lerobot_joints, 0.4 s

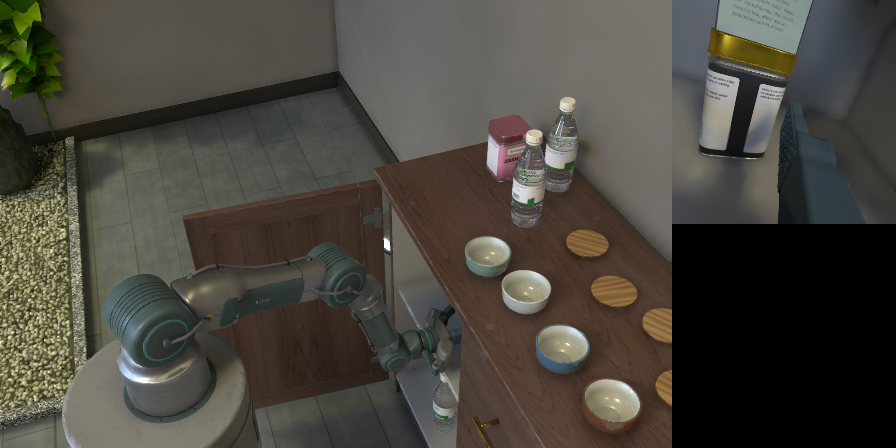R joints -12 103 59 -159 74 -7, 801 77 549, 99 -15 1, -15 -99 1, 90. Torso joints 101. Camera -1 -983 1957, 29 72 -63, 90 -42 -7
{"j1.pos": -12.1, "j2.pos": 103.2, "j3.pos": 59.4, "j4.pos": -158.7, "j5.pos": 74.4, "j6.pos": -6.5, "grip.pos": 100, "t1.pos": 100.5}

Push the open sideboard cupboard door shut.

{"j1.pos": -16.3, "j2.pos": 96.5, "j3.pos": 81.8, "j4.pos": -155.3, "j5.pos": 89.5, "j6.pos": -0.6, "grip.pos": 100, "t1.pos": 100.6}
